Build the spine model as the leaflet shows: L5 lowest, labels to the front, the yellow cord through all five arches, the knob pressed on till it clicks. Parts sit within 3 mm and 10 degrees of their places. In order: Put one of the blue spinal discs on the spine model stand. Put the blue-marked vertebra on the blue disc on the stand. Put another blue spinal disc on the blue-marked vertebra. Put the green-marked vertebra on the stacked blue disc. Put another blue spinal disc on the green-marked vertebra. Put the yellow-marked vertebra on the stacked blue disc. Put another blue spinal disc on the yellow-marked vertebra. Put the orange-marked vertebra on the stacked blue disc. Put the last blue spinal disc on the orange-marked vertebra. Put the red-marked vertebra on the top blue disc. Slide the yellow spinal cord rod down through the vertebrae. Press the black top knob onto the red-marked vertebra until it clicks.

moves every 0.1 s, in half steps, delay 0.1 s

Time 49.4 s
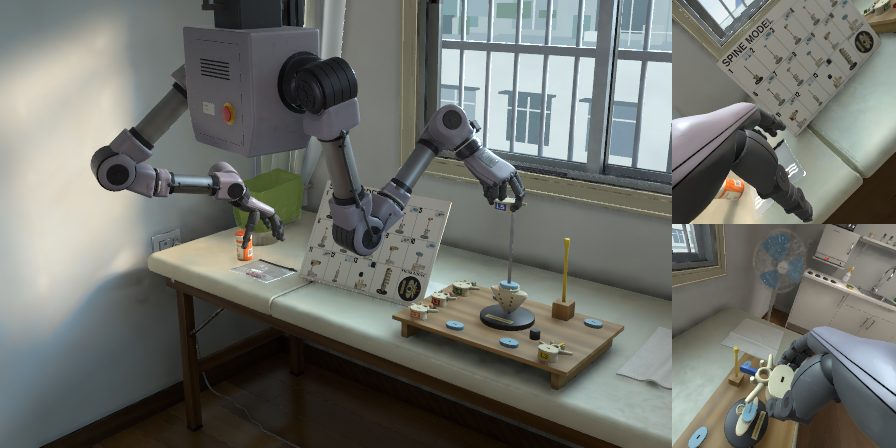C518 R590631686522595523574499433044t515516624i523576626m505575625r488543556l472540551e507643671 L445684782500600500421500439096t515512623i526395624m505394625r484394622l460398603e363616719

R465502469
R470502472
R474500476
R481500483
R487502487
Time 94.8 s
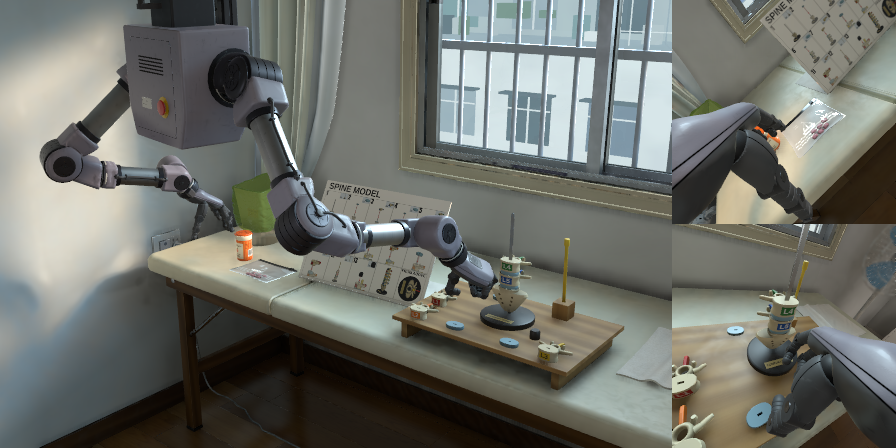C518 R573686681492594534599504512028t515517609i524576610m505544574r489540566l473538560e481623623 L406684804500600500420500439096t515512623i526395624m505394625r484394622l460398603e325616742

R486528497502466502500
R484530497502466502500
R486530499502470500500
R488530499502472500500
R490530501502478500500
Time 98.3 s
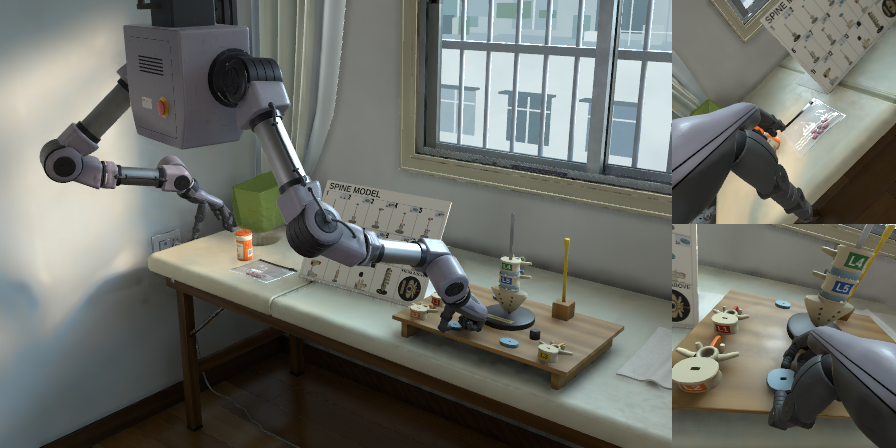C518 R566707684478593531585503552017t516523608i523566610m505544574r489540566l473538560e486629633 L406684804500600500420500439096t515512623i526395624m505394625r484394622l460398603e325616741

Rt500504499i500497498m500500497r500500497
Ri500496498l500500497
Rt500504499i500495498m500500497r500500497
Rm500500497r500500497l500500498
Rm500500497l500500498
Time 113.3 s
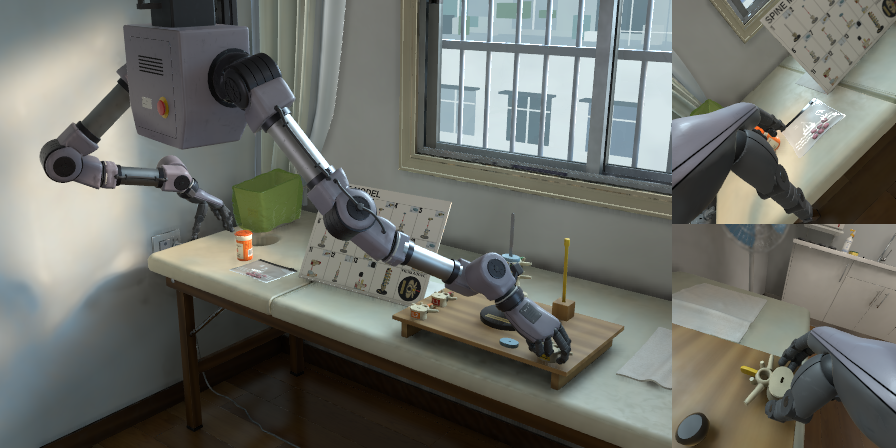C518 R610702642527593526569500428049t515515625i523580626m505578626r489540566l473538560e504627652 L406684804500600500420500439096t515512623i526395624m505394625r484394622l460398603e325616741

Rt500504500i500495500m500494500
Rt500504500i499495500m500494500
Rt500501500i499494500m500497500
Rt500499500i499494500m500499500
Rt500502499i500499499m500498499
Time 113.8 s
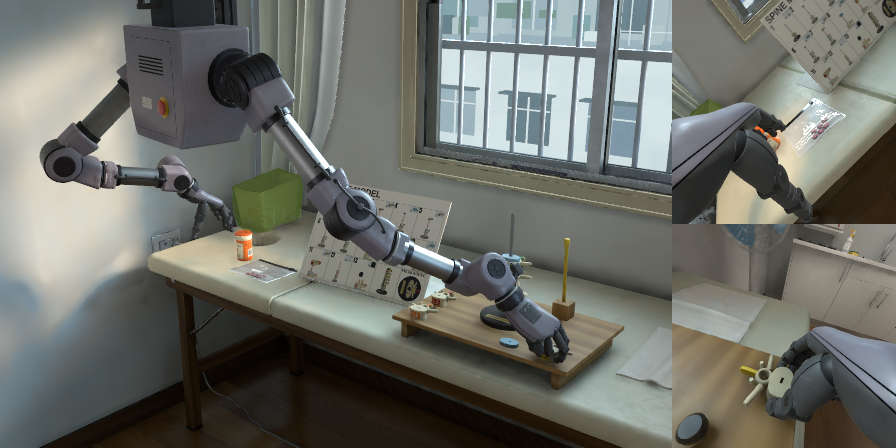C518 R610702642527593526569500428042t515516625i523572626m505573626r489540566l473538560e504627652 L406684804500600500420500439096t515512623i526395624m505394625r484394622l460398603e325616741

Rt500508499i500499500m500496499l500500499
Rt501513498i500497499m500494498r500500497l500500497
Rt501513498i500495499
Ri500494499m500493498r500500497l500500497
Rr500500497l500500498
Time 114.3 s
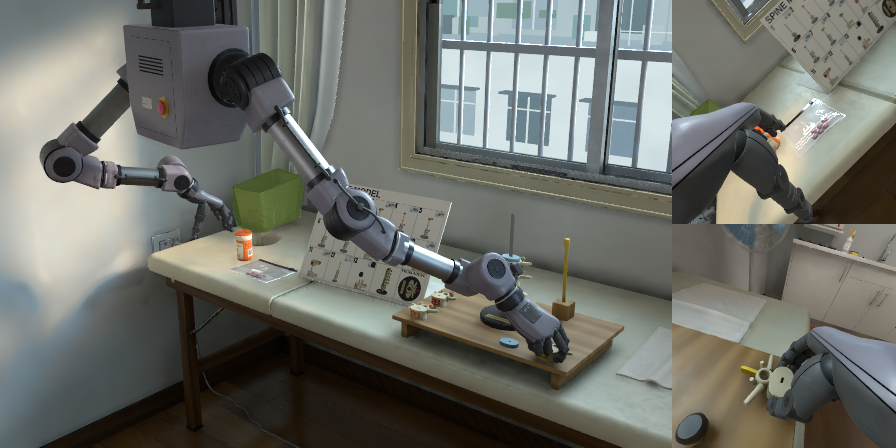C518 R610702642527593526569500428039t515518624i523572625m505572626r489540563l473538557e504627652 L406684804500600500420500439096t515512623i526395624m505394625r484394622l460398603e325616741

Rl500500498
Rr500500497l500500498
R500494500
R498482500r500501497l500501498
R496468502
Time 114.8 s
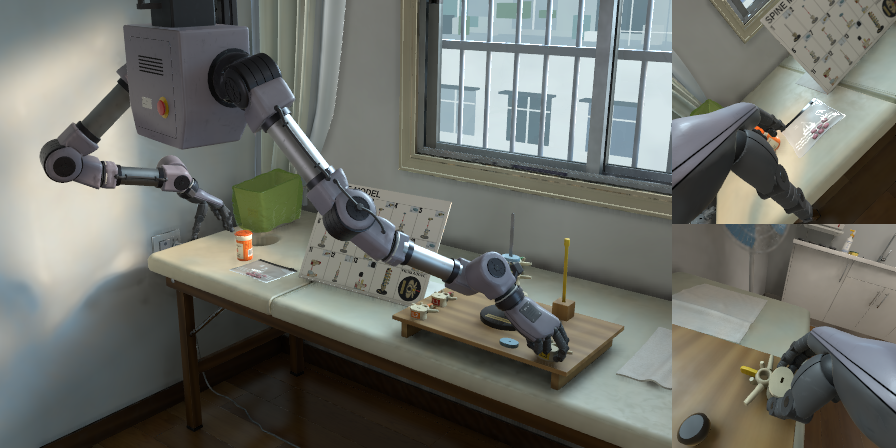C518 R610700643527593526569500428039t515518624i523572625m505572626r488541559l473538554e503627651 L406684804500600500420500439096t515512623i526395624m505394625r484394622l460398603e325616741

R493454509
R487438517500498498500r500501498l500501498
R478426528
R471416536500496500500
R467412543
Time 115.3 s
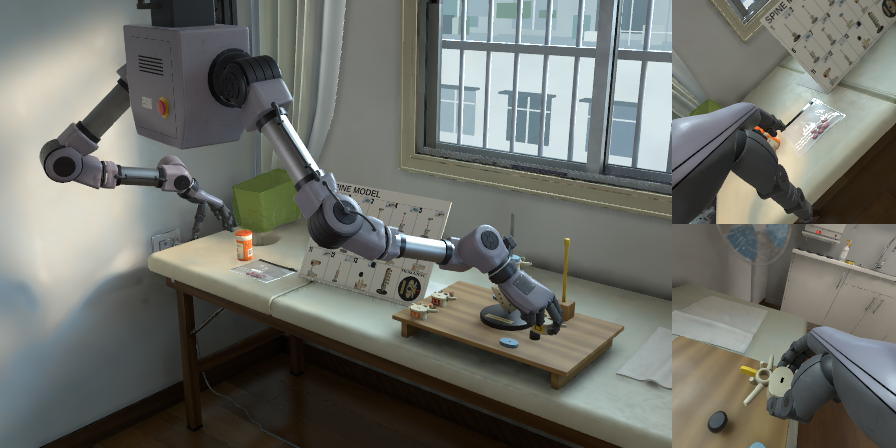C518 R606685647528593525569499428039t515518624i523572625m505572626r488542556l472539551e496626639 L406684804500600500420500439096t515512623i526395624m505394625r484394622l460398603e325616742

R464408547502496502500
R462408551502496502500
R462410551500494502500
R460414551
R460414553502496502500
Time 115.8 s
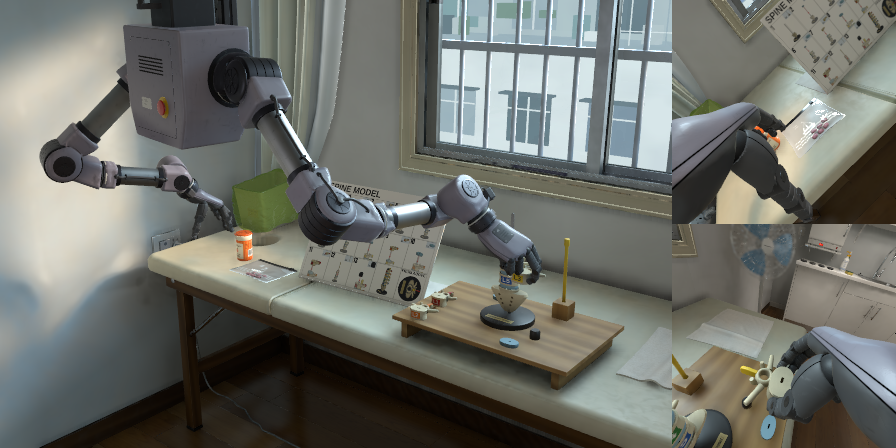C518 R595659662527593526572499431039t515518624i523572625m505572626r488542556l472539551e493617623 L406684804500600500420500439096t515512623i526395624m505394625r484394622l460398603e325616742

R460412553502496502500
R462418551500496502500
R466428547500496500500
R469438543500496500500
R475450534
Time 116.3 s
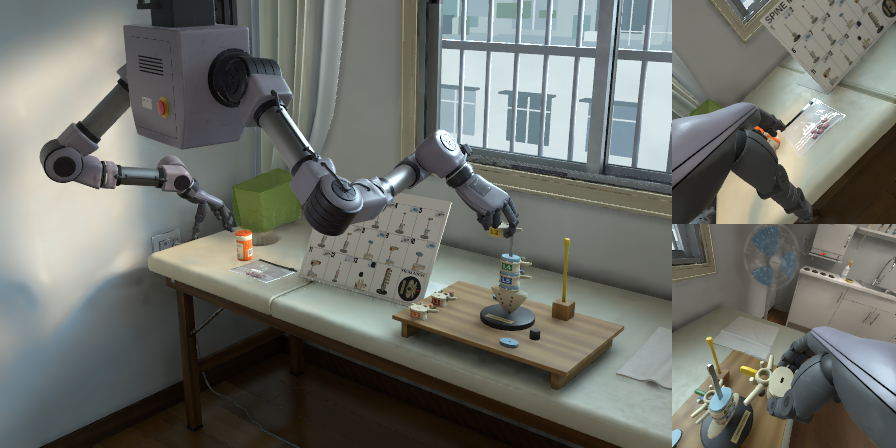C518 R584638675526593527574499433039t515518624i523572625m505572626r488542556l472539551e496612621 L406684804500600500420500439096t515512623i526395624m505394625r484394622l460398603e325616741

R482464526
R489478517
R495488508
R498494504
hold
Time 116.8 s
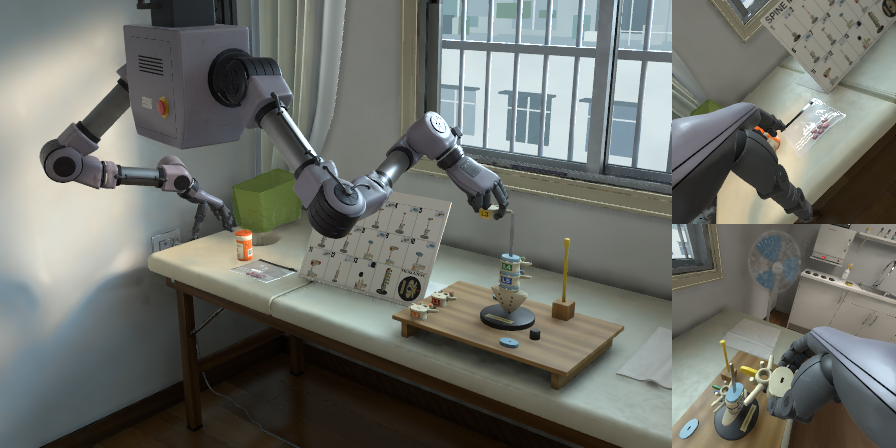C518 R581633679526593527575499433039t515518624i523572625m505572626r488542556l472539551e497615624 L406684804500600500421500439096t515512623i526395624m505394625r484394622l460398603e325616741

R500500500
hold
hold
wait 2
R513500511
R528500522
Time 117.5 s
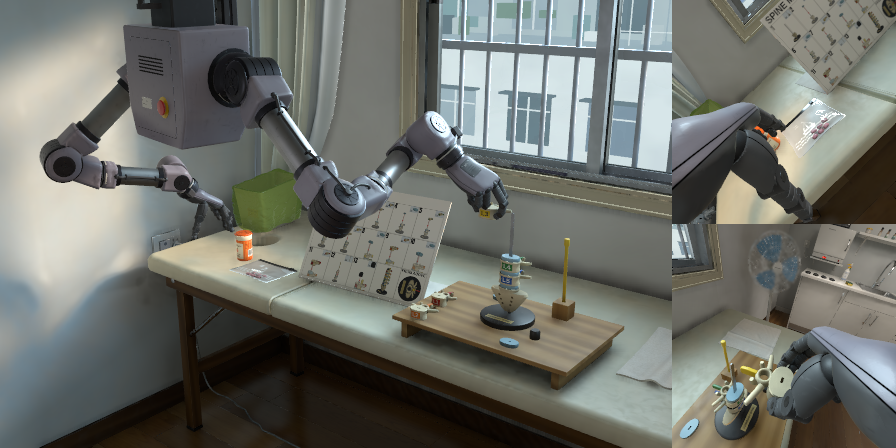C518 R582632679525593527575499433039t515518624i523572625m505572626r488542556l472539551e497617627 L406684804500600500420500439096t515512623i526395624m505394625r484394622l460398603e325616741

R537500533
R539500535500498500500
R539502535
R539502535
R539502535500500500500
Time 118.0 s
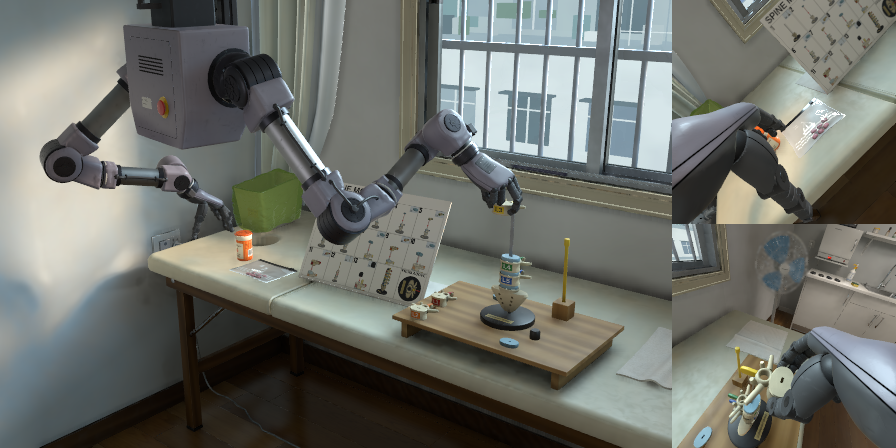C518 R592633688524593528575500434039t515518624i523572625m505572626r488542556l472539551e501626646 L406684804500600500421500439096t515512623i526395624m505394625r484394622l460398603e325616741

R535502531
R524502522
R515502513
R506504506
R502504502
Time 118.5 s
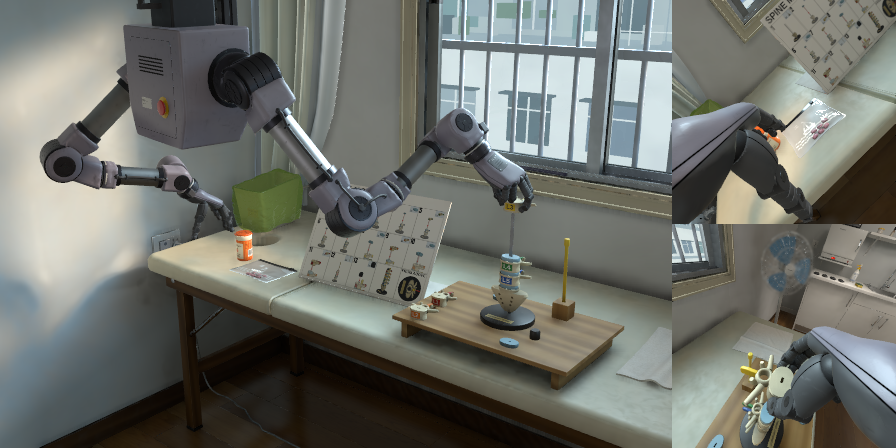C518 R599633694524593528575500434039t515518624i523572625m505572626r488542556l472539551e505628661 L406684804500600500420500439096t515512623i526395624m505394625r484394622l460398603e325616741

R500504500
R500506498
R500506500
R500506500
R500506500
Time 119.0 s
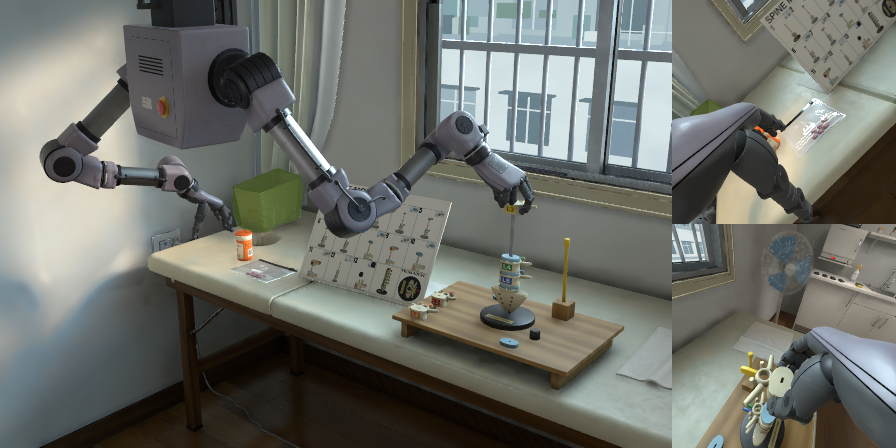C518 R599635694525593528575500434039t515518624i523572625m505572626r488542556l472539551e504629661 L406684804500600500420500439096t515512623i526395624m505394625r484394622l460398603e325616741

R500506500
hold
hold
hold
R500512500
R500524500
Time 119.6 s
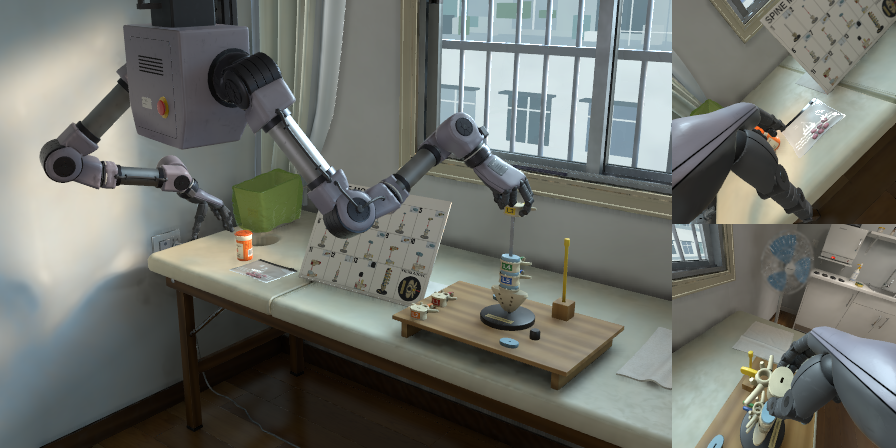C518 R599636694525593528575500434039t515518624i523572626m505572626r488542556l472539551e503629661 L406684804500600500420500439096t515512623i526395624m505394625r484394622l460398603e325616741

R500536500
R500546500
R500556500
R500562500
R500560500
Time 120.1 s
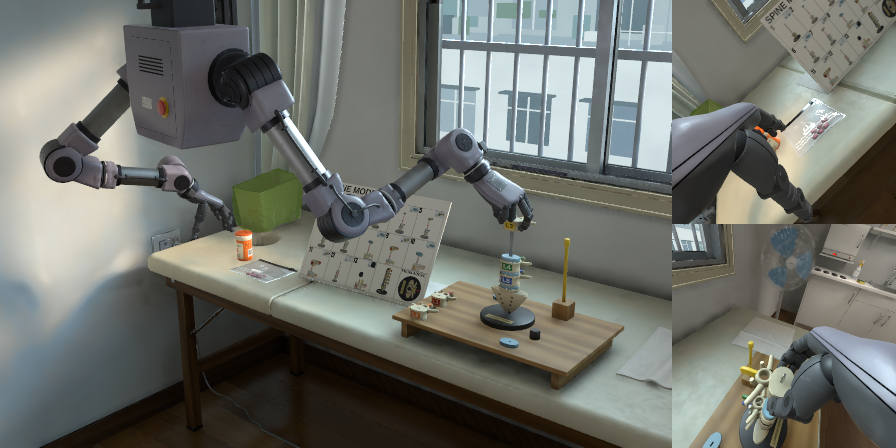C518 R599648694524593528575500434039t515518624i523572625m505572626r488542556l472539551e498633661 L406684804500600500420500439096t515512623i526395624m505394625r484394622l460398603e325616741

R500552500
R500544500
R500534500
R500522500
R500512500
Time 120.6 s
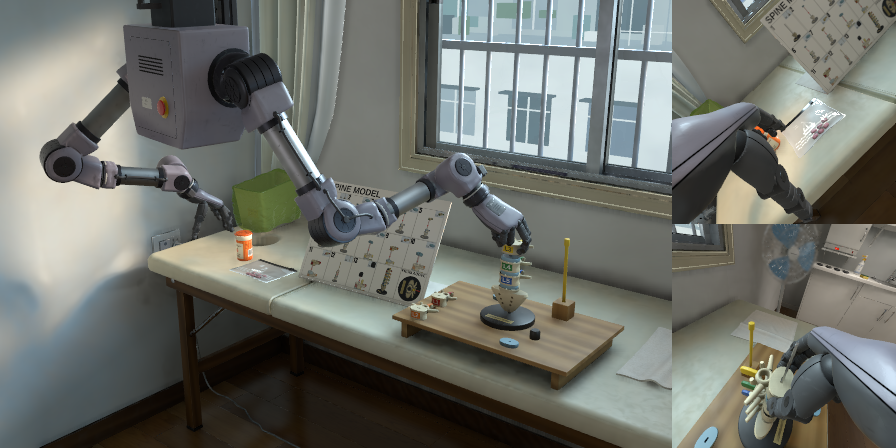C518 R599660694524593528575500434039t515518624i523572625m505572626r488542556l472539551e495635662 L406684804500600500420500439096t515512623i526395624m505394625r484394622l460398603e325616741

R500506500
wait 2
Rt501505499i500497499m500497499
Rt499500500i500499500m500499500
Rt500499500i500501500m500501500
Ri500501500m500501500
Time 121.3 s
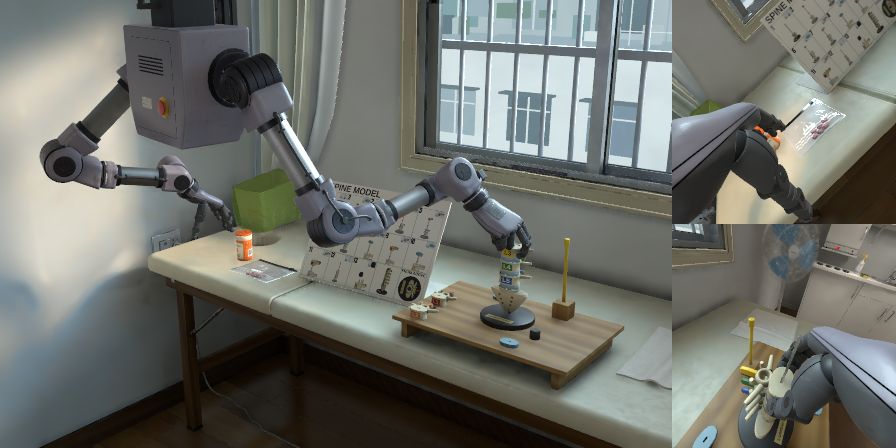C518 R599661694525593528575500434041t515516624i523572625m505572626r488542556l472539551e495635662 L406684804500600500420500439096t515512623i526395624m505394625r484394622l460398603e325616741

Ri500502500m500501500
Rt500499500m500502500
Rt500495500i500505500m500506500
Rt500493500i501508500m500509500r500498505l500499504
Rt500496500m500506500r500497506
Rt500499500r500499507l500499505
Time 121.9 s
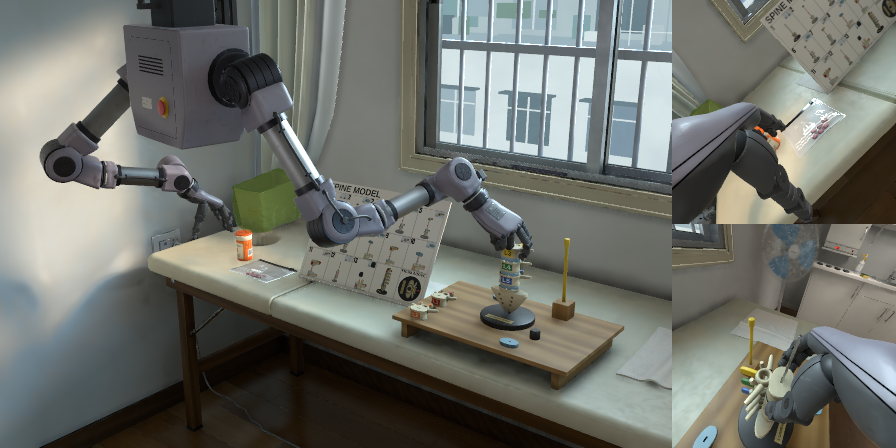C518 R599661694525593528575500434055t515511624i523580626m505581626r488541559l473539553e495635662 L406684804500600500420500439096t515512623i526395624m505394625r484394622l460398603e325616741

Rt500502500r500500505l500499505
Rr500500504
R498498496
R491496491
R485494483
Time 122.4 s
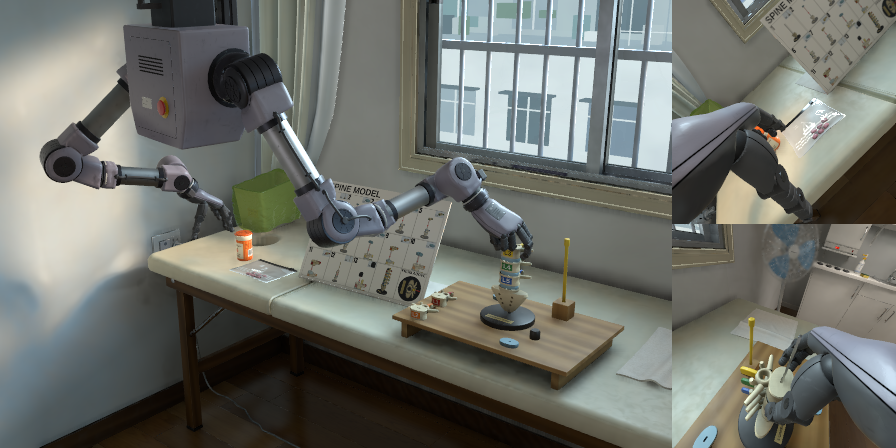C518 R598661693525593528575500434055t515512624i524582625m505582626r489540566l473537559e494635661 L406684804500600500420500439096t515512623i526395624m505394625r484394622l460398603e325616741

R478492476
R473488468
R471486464
R471486466
R476486472
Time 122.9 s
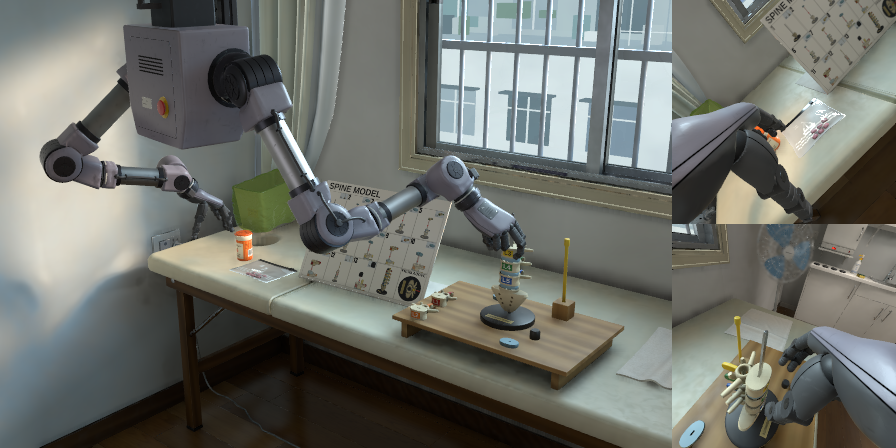C518 R592658686525593528575500434055t515512624i524582625m505582626r489540566l473537559e490633647 L406684804500600500420500439096t515512623i526395624m505394625r484394622l460398603e325616742

R482488479
hold
hold
hold
Rt500499500i500501500m500499499
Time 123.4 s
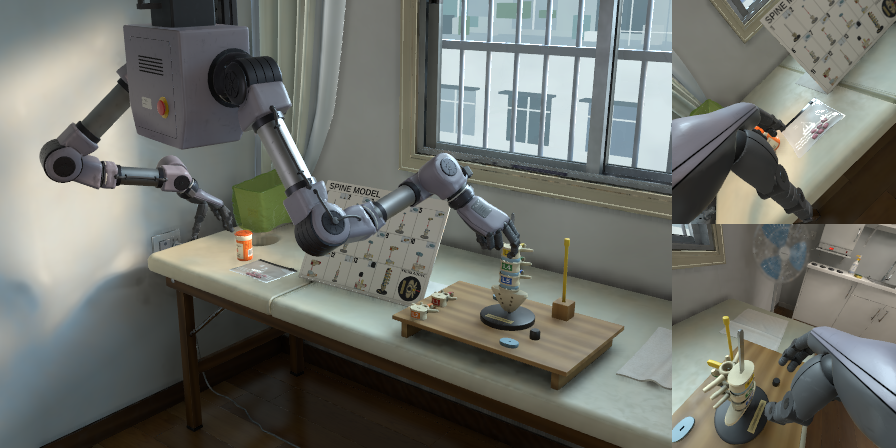C518 R589656682525593528575500434055t515512624i524582625m505582626r489540566l473537559e490631642 L406684804500600500420500439096t515512623i526395624m505394625r484394622l460398603e325616741

Rt500494501i501507501m500489496
Rt500486501i501515501m500473481
Rt500480499i502519499m500467463
Rt500483498i501515498m500476461
Rm500490474
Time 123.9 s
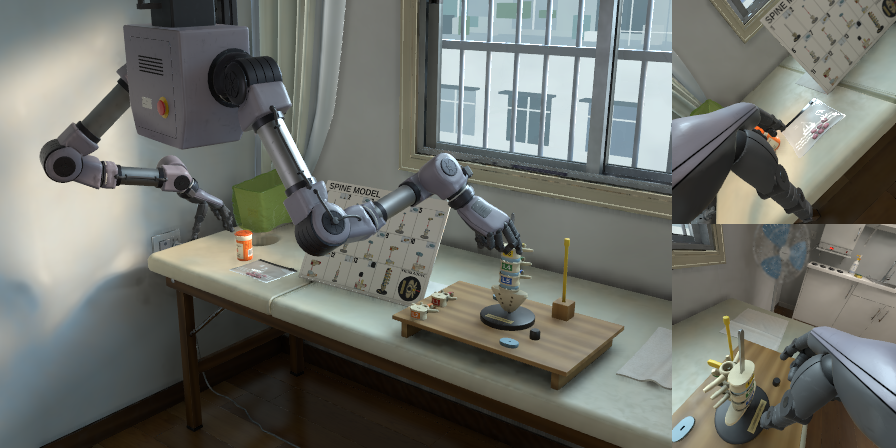C518 R589656682525593528575500434065t515495625i525600626m505548596r489540566l473537559e490631642 L406684804500600500420500439096t515512623i526395624m505394625r484394622l460398603e325616741

hold
Rm500499494
Rm500500495
R501512492500496500500t501503501i500497501
R502532480500492500500t500506501i499493501
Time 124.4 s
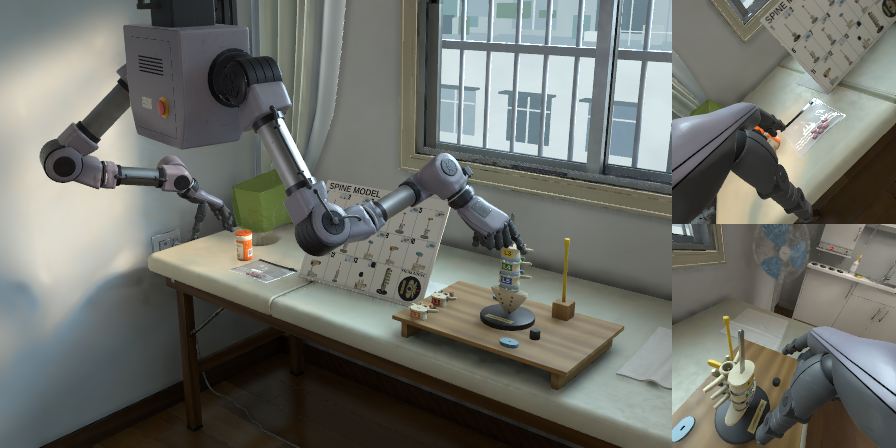C518 R589657682525593528575500434071t515488623i526605625m505543575r489540566l473537559e489631641 L406684804500600500421500439096t515512623i526395624m505394625r484394622l460398603e325616741

R503550466500486502500t500509501i499490501
R505558457500476502500t500510500i499490500
R504560456502470500500t500510499i499491498
R504560456502468500500t500510493i499490493
R505556459500466502500t500510489i499490489
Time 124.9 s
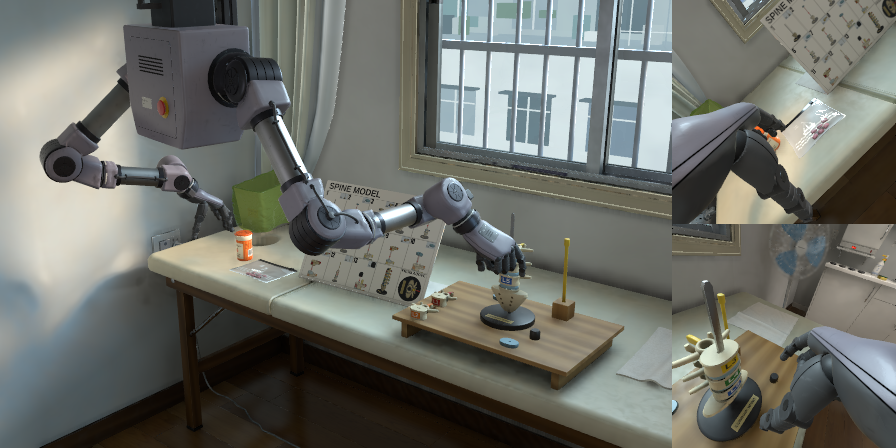C518 R589671673517593533587501451048t515503624i524589625m505543574r489540566l473537559e487624628 L406684804500600500420500439096t515512623i526395624m505394625r484394622l460398603e325616742

R507554461500466502500t500510486i499491487
R507552463502468502500t500507497i500497499
R505556461502466502500t501514498i499488497m500500498r500501498l500500498
R505556463502468500500t500501497i500498496m500500501r500500501l500500501
R505556467500472500500t500504498i500495498m500500499r500500499l500501500
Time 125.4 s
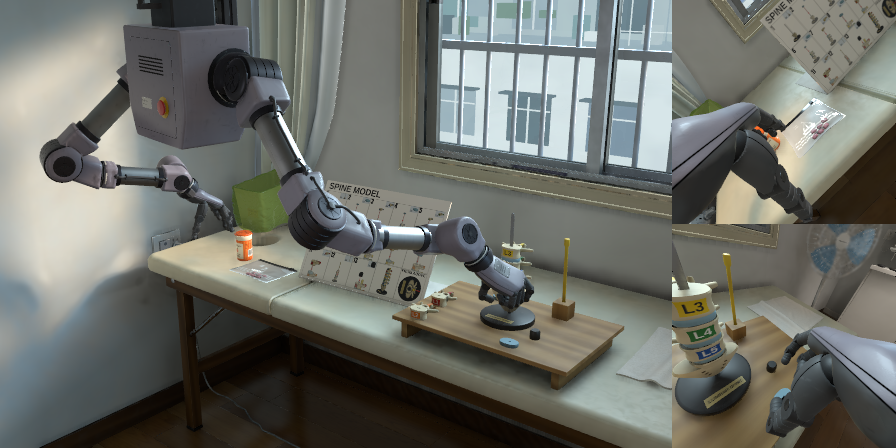C518 R590686662504593537598503480023t516520613i523573613m505543573r489540565l473537558e489620624 L406684804500600500420500439096t515512623i526395624m505394625r484394622l460398603e325616742

R504554474500478500500t499497497i500503498m500500501r500500501l500500501
R504548480500482500500t500497498i500503498
R501538486500488500500t500496498i500504498
R500526494
R500514498
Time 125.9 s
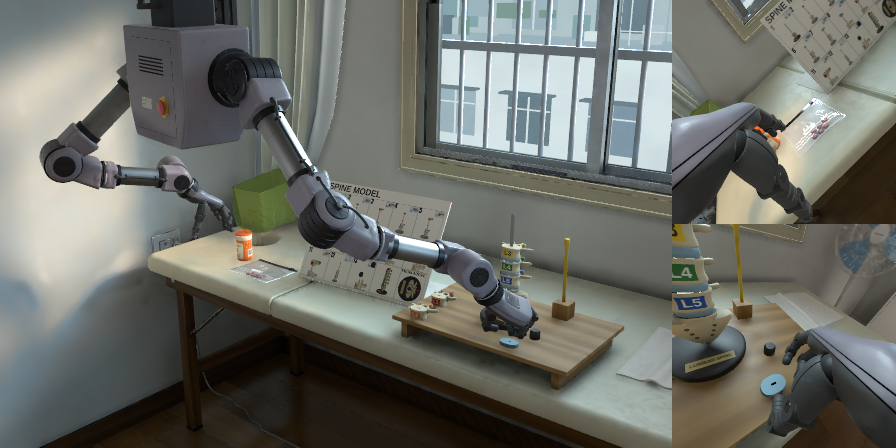C518 R591699657498592538600503497028t515516608i524576609m505543574r489540566l473537559e492622629 L406684804500600500420500439096t515512623i526395624m505394625r484394622l460398603e325616741

hold
hold
hold
hold
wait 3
R505506508
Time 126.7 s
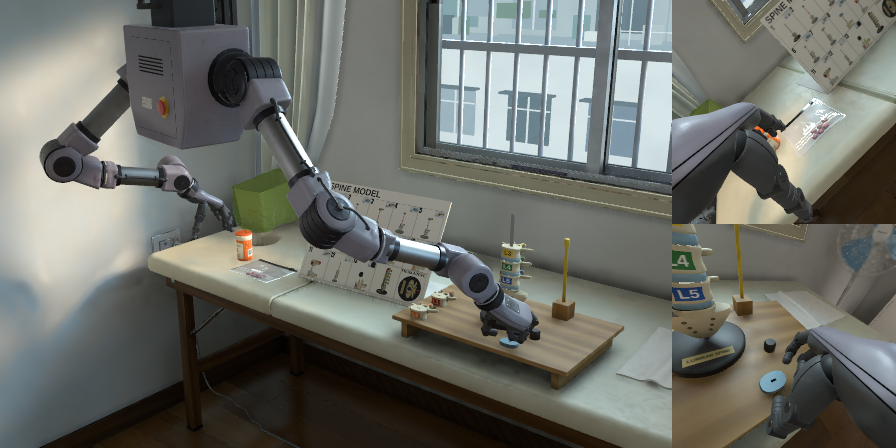C518 R591700657498592538600503497029t515516608i524577610m505543574r489540566l473537559e493623630 L406684804500600500420500439096t515512623i526395624m505394625r484394622l460398603e325616741

R507512515
R507518517498500500500
R507524511
R504526506
R502522502
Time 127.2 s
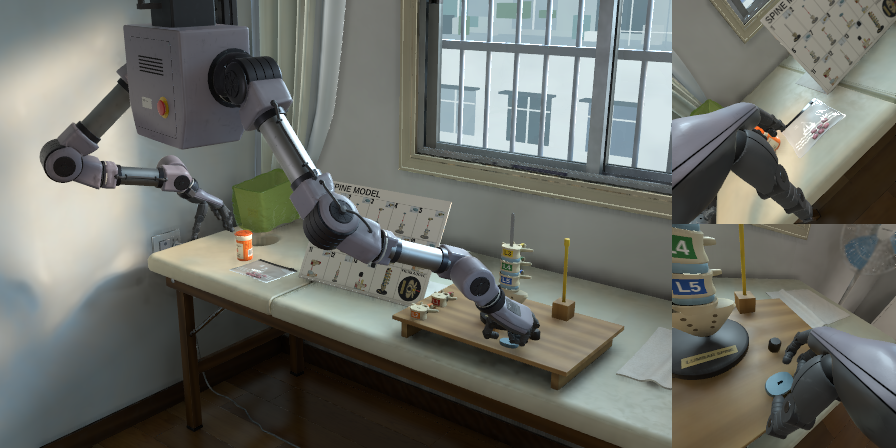C518 R593704660498593537600503497029t515516608i524577610m505543574r489540566l473537559e495626637 L406684804500600500420500439096t515512623i526395624m505394625r484394622l460398603e325616741

R500518500
R498512500
R500506500
hold
hold
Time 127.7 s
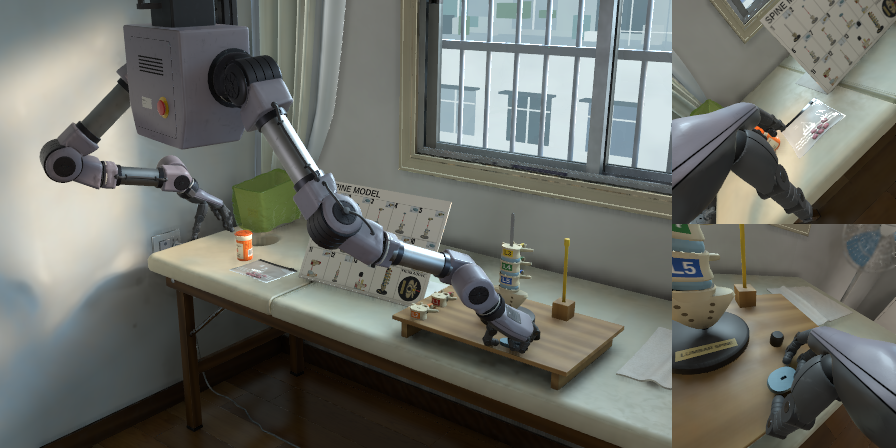C518 R593707660498593537600503497029t516516608i524577609m505543574r489540566l473537559e496626639 L406684804500600500420500439096t515512623i526395624m505394625r484394622l460398603e325616741

Rt500501500i500499500
Rt500505500i500495500
hold
Ri499495500
Rt499504501i499496501
Ri499496501
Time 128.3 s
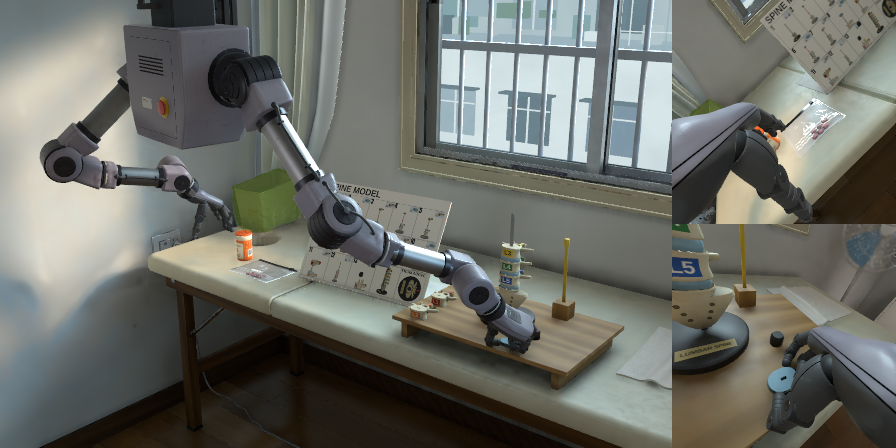C518 R593707660498593537600503497022t516520608i523570609m505543574r489540566l473537559e496626639 L406684804500600500420500439096t515512623i526395624m505394625r484394622l460398603e325616741

Rt499504500i499495500
Rt499499500i500499500
Rt500502499i500497498m500500499r500500499l500500499
Rt500504499i500496498m500500497r500500497l500500497
hold
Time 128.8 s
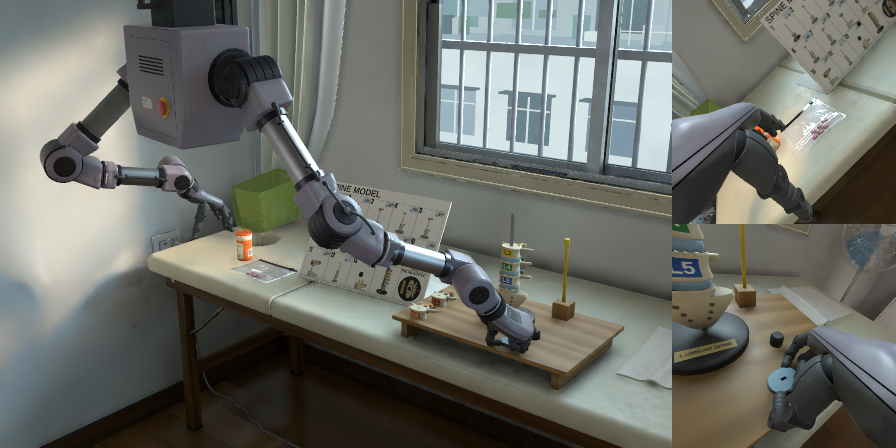C518 R593707660498593537600503497019t516522607i523568609m505543573r489540565l473537558e496626639 L406684804500600500420500439096t515512623i526395624m505394625r484394622l460398603e325616741

Rt500504500i500495499m500500497r500500497l500500497
Rm500500497r500500497l500500498
Rt500504500m500500497l500500498
Rm500500497r500500497l500500498
R498502500
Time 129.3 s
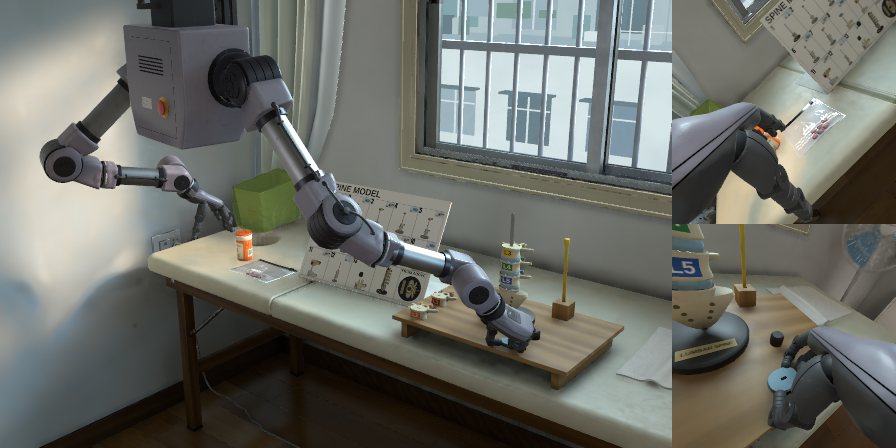C518 R593707660498593537600503497018t516523608i523568609m505544568r489540560l473537554e496626639 L406684804500600500420500439096t515512623i526395624m505394625r484394622l460398603e325616741

R498494500m500500497r500501497l500501498
R500482502
R500464504m500500497r500501498
R501448508t500502499i500497499m500501499r500501500l500501499
R501434514m500501501r500500501l500501501
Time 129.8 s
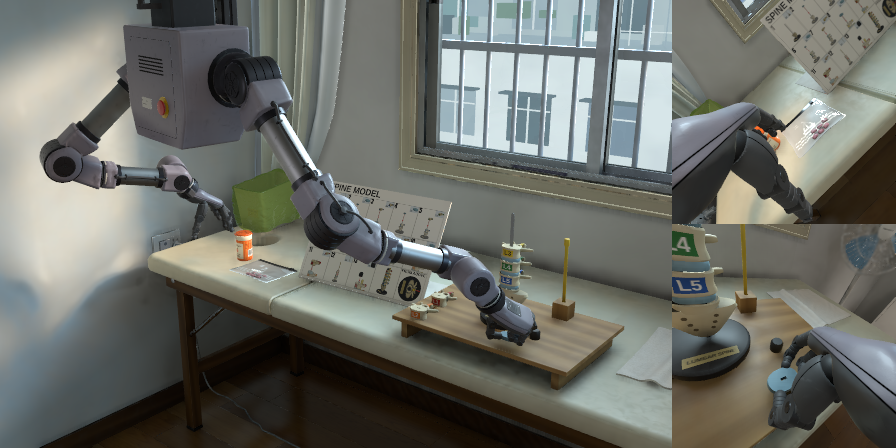C518 R593700661498593537600503497018t516523609i523568609m505544564r488542557l473539552e494625634 L406684804500600500420500439096t515512623i526395624m505394625r484394622l460398603e325616741

R502424520m500500502r500500502
R502416524t500503499i500496499
R500410530
R501410532t500504499i500495499m500500499r500500499l500500499
R503410534i499495498m500501498r500501498
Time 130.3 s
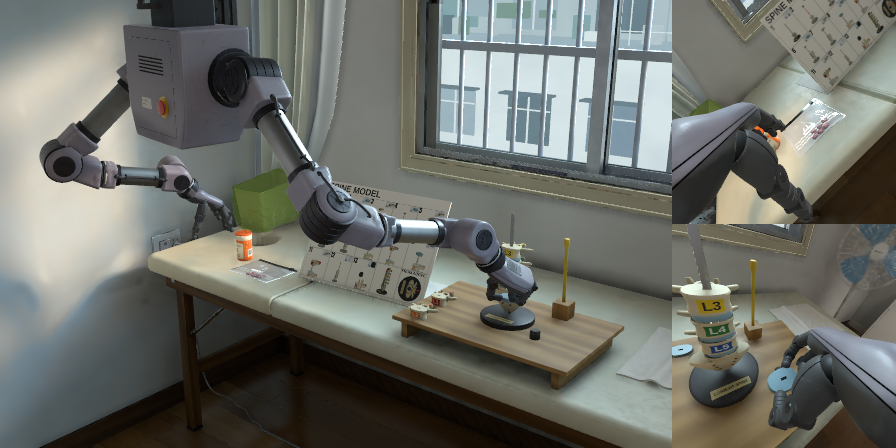C518 R593678668498593537600503497018t515523608i523568610m505544566r488542559l472539553e493616622 L406684804500600500420500439096t515512623i526395624m505394625r484394622l460398603e325616742

R503412534l500501498
R503414534m500501498
R501410538r500500499
R503414538
R503418536
